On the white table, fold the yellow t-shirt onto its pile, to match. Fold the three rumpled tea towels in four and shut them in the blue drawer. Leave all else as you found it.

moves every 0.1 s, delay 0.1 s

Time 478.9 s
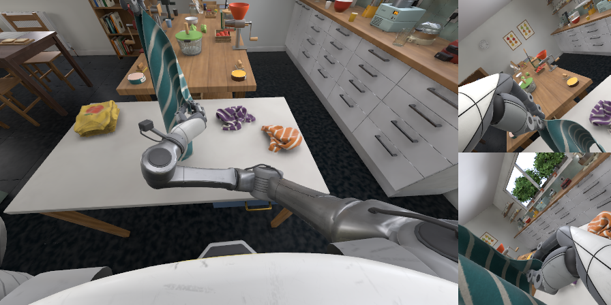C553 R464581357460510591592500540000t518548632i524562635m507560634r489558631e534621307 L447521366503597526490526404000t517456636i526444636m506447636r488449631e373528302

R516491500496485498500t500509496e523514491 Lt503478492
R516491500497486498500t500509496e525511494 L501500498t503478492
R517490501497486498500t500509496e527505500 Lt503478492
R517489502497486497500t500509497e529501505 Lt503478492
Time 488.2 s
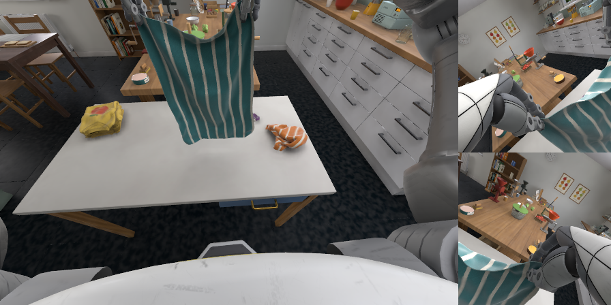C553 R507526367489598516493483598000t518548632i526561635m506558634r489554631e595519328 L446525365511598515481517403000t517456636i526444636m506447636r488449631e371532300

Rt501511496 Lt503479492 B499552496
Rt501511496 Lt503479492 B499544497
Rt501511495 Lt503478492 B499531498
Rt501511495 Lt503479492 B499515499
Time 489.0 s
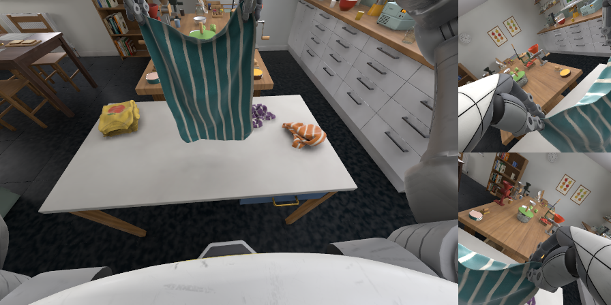C553 R508526367489598516493483598000t518548633i526561635m506558634r489554631e595520328 L447525365511598515481517403000t517456636i526444636m506447636r488449631e370531301

R495499498t501511496 Lt503478492
Rt501511495 Lt503479492
Rt501511495 Lt503478492
Rt501511495 Lt503478492
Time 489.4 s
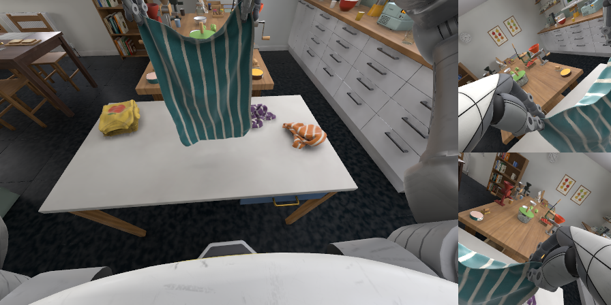C553 R507526367490598516493483598000t518548632i526561635m506558634r489554631e595519328 L447526365512598515481517403000t517456636i526444636m506447636r488449631e371532301

Rt501511496 Lt503478492
Rt501511496 Lt503479492
Rt501511496 Lt503479492
R501499498t501511496 L500499500t503479492
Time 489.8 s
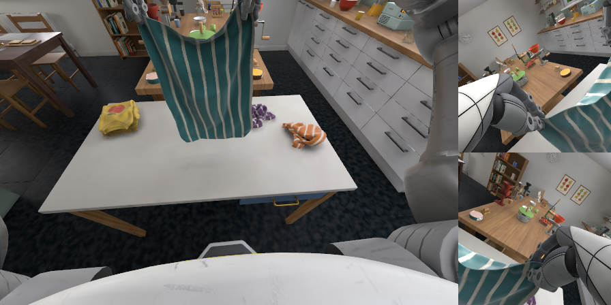C553 R507526367490598516493483598000t518549633i526561635m506558634r489554631e595519328 L447526365512598515481517403000t517456636i526444636m506447636r488449631e370532301

R503500496500501500500t501511496e503498498 L503500503500502500500t503479492
R506501493499502500500t501511495e506492494 L507501508500505501500t503478492
R509502490498503499500t501511495e510487490 L510501513499507502500t503478492
R511502488498504499500t501511495e511485488 L511501516499509502500t503479492
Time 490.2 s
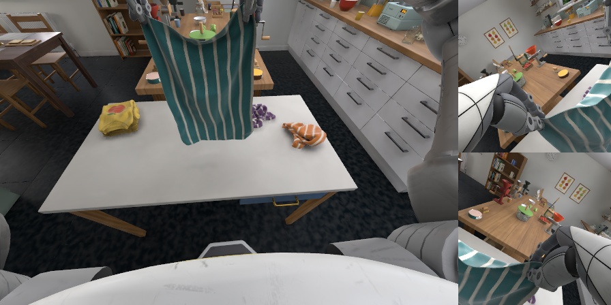C553 R509527365491598515496484599000t518549632i526561635m506558634r489554631e598516325 L449526369511598513475516404000t517456636i526444636m506447636r488449631e373532303

R511503488498504500500t501511496e511486488 L513501517500510502500t503479492
R510502488498504500500t501511496e508490491 L513501517500509502500t503479492
R509502488498504499500t501511496e506492493 L513502517500509501500t503479492
R508503488498504499500t501511495e504491493 L514502517500509501500t503479492
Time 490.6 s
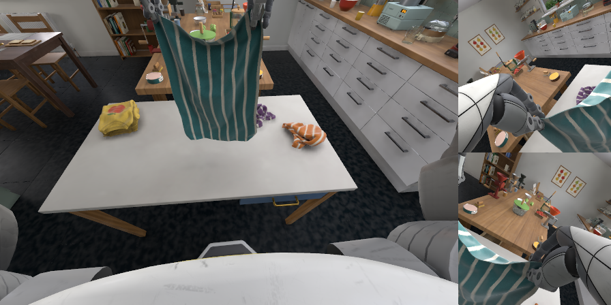C553 R513528360492599513502487599000t518549633i526561635m506558634r489554631e602511321 L454527377510599510461514409000t517456636i526444636m506447636r488449631e379533309

R506502489498504499500t501511495e503490493 L515502516500509502500t503479492
R505502489498504499500t501511495e501490494 L515501516500509502500t502479492
R504503489498504499500t501511496e500490494 L516501516500509502500t502479492
R503503489498504499500t501511496e500491495 L517502515500509501500t502479492
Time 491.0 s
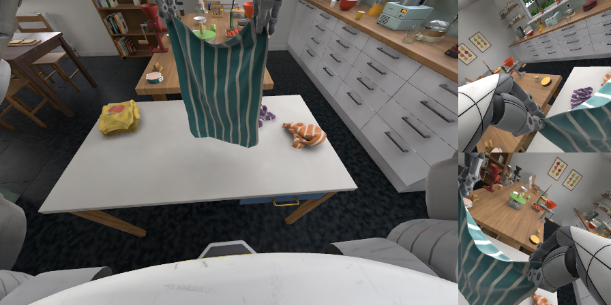C553 R516530356494599511507489599000t518548632i526561635m506558634r489554631e603507318 L459528384509599508450512414000t517456636i526444636m506447636r488449631e384533313

R502502488498504499500t501511496e499490495 L518502515499509501500t502479492
R502502489498504499500t501511496e499491495 L518501515500509502500t502479492
R502502490498504500500t501511496e499491495 L519501515500509502500t502479492
R502503490498504500500t501511495e499491495 L520502514500509501500t502479492
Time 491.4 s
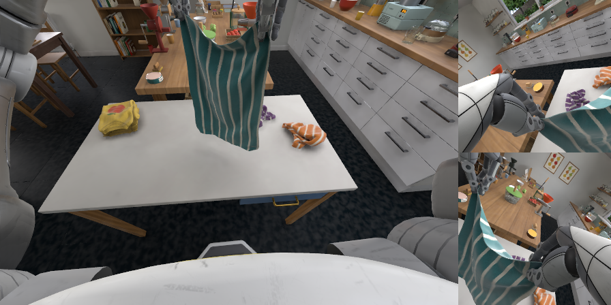C553 R517531352496600508514492599000t518549633i526561635m506558634r489554631e603501314 L468529392507600505437508423000t517456636i526444636m506447636r488449631e396531320

R501502491498504499500t501511495e498491496 L521501514500509501500t502479492
R501502492498504499500t501511495e496493497 L520502513500509502500t502479492
R500502493498504499500t501511496e496495499 L520502512500509502500t502479492
R500502493498504499500t501511496e496497501 L520501511500509502500t502479492
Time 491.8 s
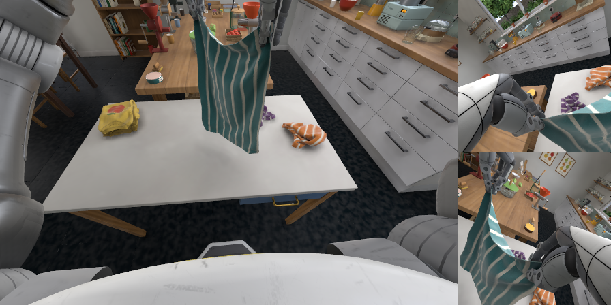C553 R517533349497600506519494598000t518548632i526561635m506558634r489554631e602498313 L476530397505600503428506431000t517456635i526444636m506447636r488449631e404530323

R499502494499504499500t501511496e495496501 L521501510500508501500t502479492
R498503494499504499500t501511496e495493499 L521501509500508501500t502479492
R497503494498503500500t501511495e495492498 L521501509500508502500t502479492
R497502495498503500500t501511495e494493499 L521501509500509502500t502479492
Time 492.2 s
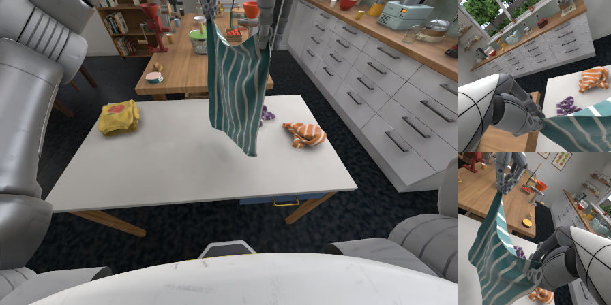C553 R517535347498600504525497597000t518549633i526561635m506558634r489554631e600494311 L486531403503600501419503442000t517456635i526444636m506447636r488449631e420526327

R497502495498504499500t501511495e493495501 L523501509500509501500t502479492
R496502496498504499500t501511496e491497503 L522502508500508501500t502479492
R496502497499503499500t501511496e492496502 L520501507500507502500t502479492
R496501497499503500500t501511496e493494500 L518501505500506502500t502479492
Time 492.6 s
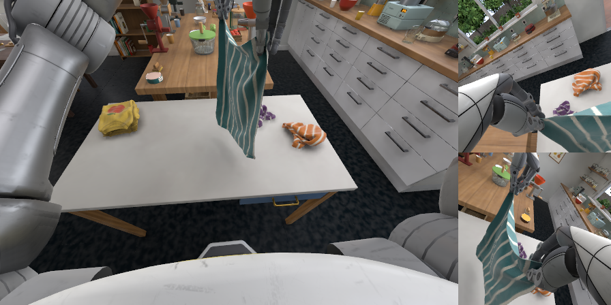C553 R515536345500600501530499595000t518549633i526561635m506558634r489554631e597491311 L495533407501600500412501453000t517456635i526444636m506447636r488449631e436521328

R496501497499502500500t501511496e494493498 L514500503500505501500t502479492
R497500497499502500500t501511495e495494498 L509500501501504501500t502479492
Rt501511495 L504499498t502479492
Rt501511495 Lt502479492
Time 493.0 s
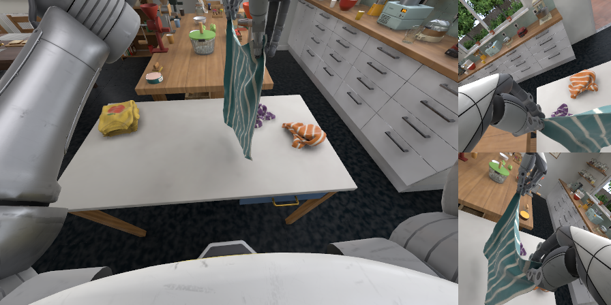C553 R514537345499600500533501594000t518549633i526561635m506558634r489554631e595489310 L500533409500600499409499458000t517456635i526444636m506447636r488449631e445518327

Rt501511496 Lt502479492
Rt501511496 L498500498t502479492
Rt501511496 Lt502479492
Rt501511496 Lt502479492
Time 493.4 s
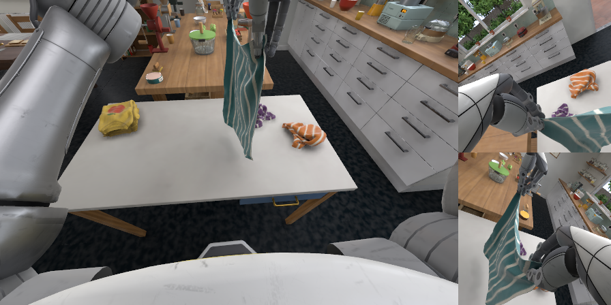C553 R515537345499600500533501594000t518549633i526561635m506558634r489554631e595489310 L500533409499600500409499458000t517456635i526444636m506447636r488449631e446517326

Rt501511495 Lt502479492
Rt501511495 Lt502479492
R498499498t501511495 L497500496t502479492
R497499498t501511496 L496500495t502479492
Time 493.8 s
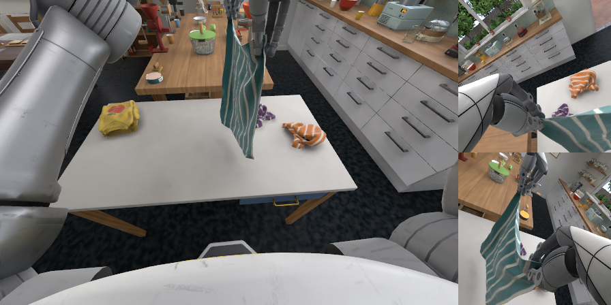C553 R514537345499600500533500594000t518548632i526561635m506558634r489554631e595489310 L500533409499600500409499458000t517456635i526444636m506447636r488449631e445518327

R496499498t501511496 L496500495t502479492
Rt501511496 Lt502479492
Rt501511496 Lt502479492
Rt501511496 L499499497t502479492
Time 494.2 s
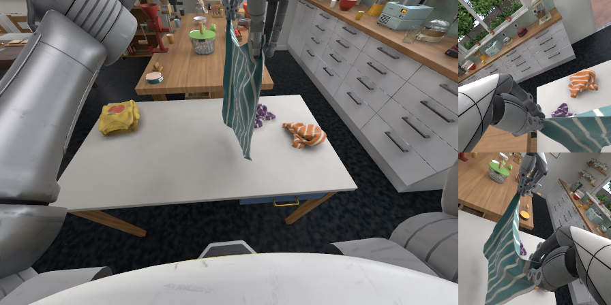C553 R514537345500600500533500594000t518549633i526561635m506558634r489554631e595489310 L499533408499600500409500458000t517456635i526444636m506447636r488449631e444519327

Rt501511495 Lt502479492
Rt501511495 Lt502479492
R499500498t501511495 L498501497t502479492
R499505498t501511496 L498506497t502479492
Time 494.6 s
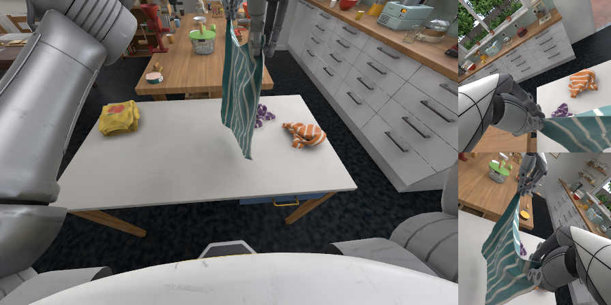C553 R514537345499600500533500594000t518549632i526561635m506558634r489554631e595489310 L499533408499600500409499458000t517456635i526444636m506447636r488449631e443519327

R498512498t501511496 L497511497500500499500t502479492
R495518499t501511496 L495517497t502479492
R493521498500500499500t501511495 L493520497t502479492
R492520497t501511495 L492521497t502479492
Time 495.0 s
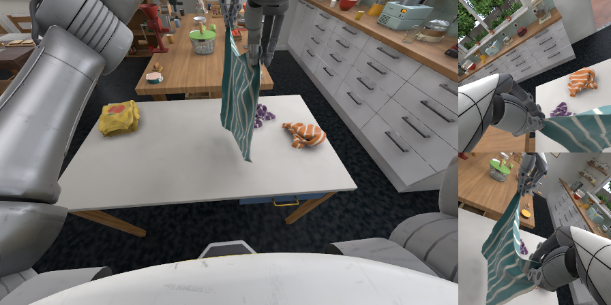C553 R512544345500600500533500594000t518549633i526561635m506558634r489554631e593491313 L498540408500600500409500458000t517456635i526444636m506447636r488449631e437526329

R491519496t501511495 L491519496t502479492
R490517496t501511496 L490517495t502479492
R488516496t501511496 L487516495t502479492
R485515495t501511496 L485515495t502479492
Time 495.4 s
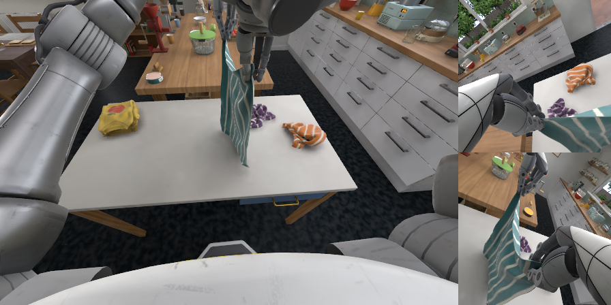C553 R509551344500600500533500595000t518549633i526561635m506558634r489554631e590493316 L494547407500600500409500458000t517456635i526444636m506447636r488449631e431532330

R482514495t501511496 L482514494t502479492
R480513494t501511495 L480513494t502479492
R479513494t501511495 L479513494t502479492
R480512494t501511495e478503509 L480512493t502479492
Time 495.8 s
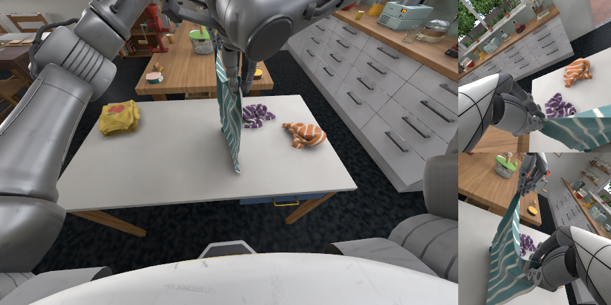C553 R501558342501600500533500595000t518549632i526561635m506558634r489554631e580495322 L486555405500600500409500458000t517456635i526444636m506447636r488449631e420540329

R481512494t501511496e479503508 L480512493t502479492e482509496
R481511494t501511496e479504508 L481512494t502479492
R481512494t501511496 L481511494t502479492
R481512494t501511496 L481511494t502479492
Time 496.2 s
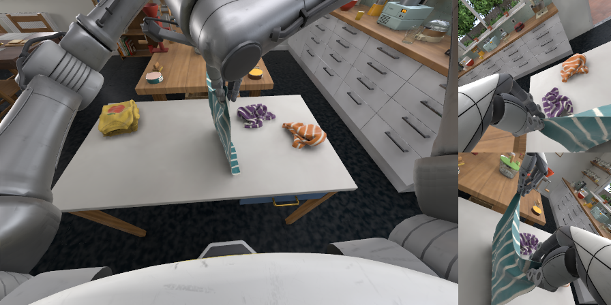C553 R492563340501600500533500594000t518549633i526561635m506558634r489554631e571495325 L478560403500600500409500458000t517456635i526444636m506447636r488449631e410544327

R481511494t501511495 L482511494t502479492
R481510494t501511495 L481511494t502479492
R481510494t501511495 L481510494t502479492
R481510494t501511496 L481510494t502479492
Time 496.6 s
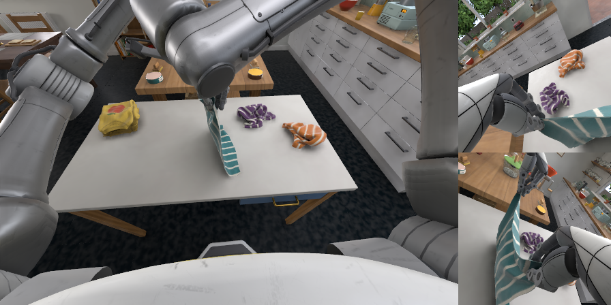C553 R484568338501600500533500594000t518548632i526561635m506558634r489554631e561497327 L469565401500600500409500458000t517456635i526444636m506447636r488449631e403549324

R482510494t501511496 L482510494t502479492
R482511495t501511496 L481510494t502479492
R482511494t501511496 L482511494t502479492
R481511494t501511495 L481510495t502479492
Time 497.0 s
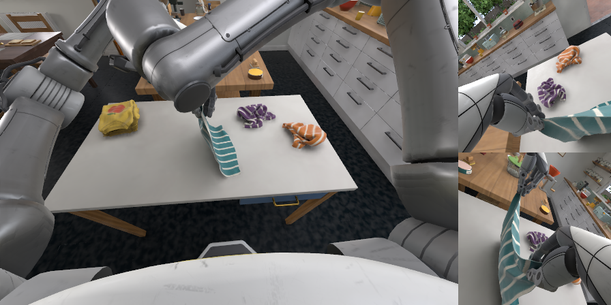C553 R477573336501600500533500595000t518549633i526561635m506558634r489554631e554499329 L462569399500600500409500458000t517456635i526444636m506447636r488449631e398552322

R481510494t501511495 L482510494t502479492
R482510494t501511495 L481510494t502479492
R482510494t501511496 L482511494t502479492
R482510494t501511496 L482510495t502479492
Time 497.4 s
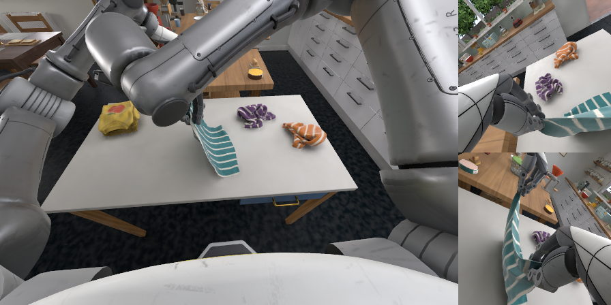C553 R467578334501600500533500594000t518548632i526561635m506558634r489554631e542503330 L453575397500600500409500458000t517456635i526444636m506447636r488449631e390557318

R482510495t501511496 L482510495t502479492
R482510495t501511496 L482510494t502479492
R482510494t501511496 L482510494t502479492
R482510494t501511495 L482510494t502479492e489503492
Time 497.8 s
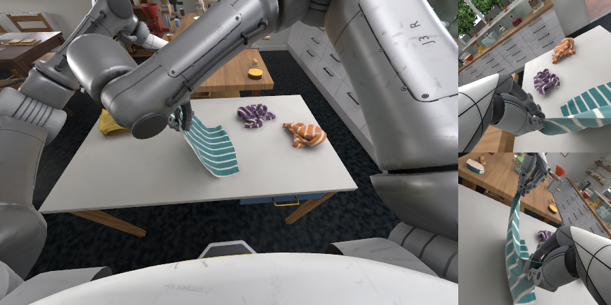C553 R459583332501600500533500594000t518549633i526561635m506558634r489554631e533506329 L445580395500600500409500458000t517456635i526444636m506447636r488449631e385560314

R482510494t501511495 L482510494499500500500t502479492
R482510494t501511495 L482509494t502479492
R482510494t501511496 L482510494t502479492
R482510494t501511496 L482510495t502479492
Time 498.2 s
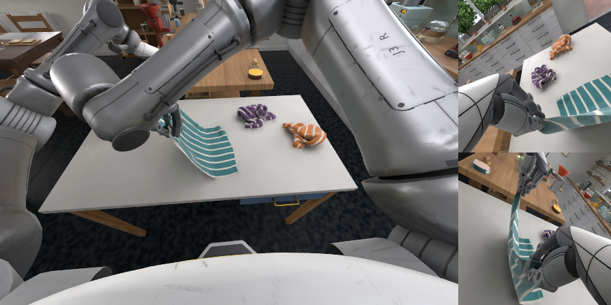C553 R451588330501600500533500595000t518549632i526561635m506558634r489554631e524510328 L436584393501600499409500458000t517456635i526444636m506447636r488449631e380562310

R482510494t501511496 L482509495t502479492
R482510494t501511495e481508495 L482509494t502479492
R482510494t501511495 L482509494t502479492
R483508495t501511495 L483509494t502479492
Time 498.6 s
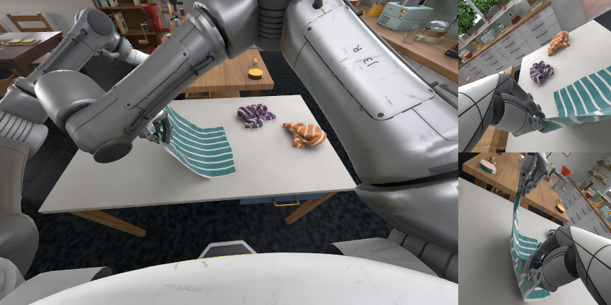C553 R443592328501600500533500595000t518549633i526561635m506558634r489554631e517513327 L429589391501600499409500458000t517456635i526444636m506447636r488449631e376564306

R486507496t501511496 L485507495t502479492
R490505497t501511496 L489505496t502479492
R493504497t501511496 L493503497t502479492
Rt501511496 Lt502479492
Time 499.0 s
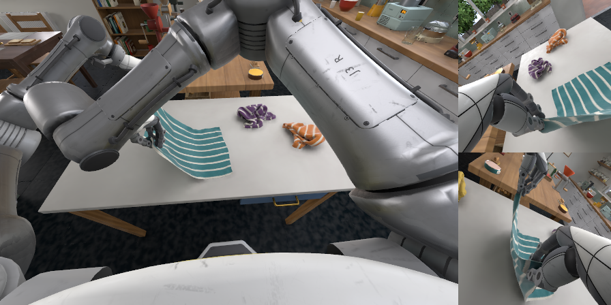C553 R437595327501600500533500594000t518549633i526561635m506558634r489554631e510516324 L423592390501600499409500458000t517456635i526444636m506447636r488449631e373566303

Rt501511495 Lt502479492
Rt501511495 Lt502479492
Rt501511495 L501499499t502479492
Rt501511496 Lt502479492
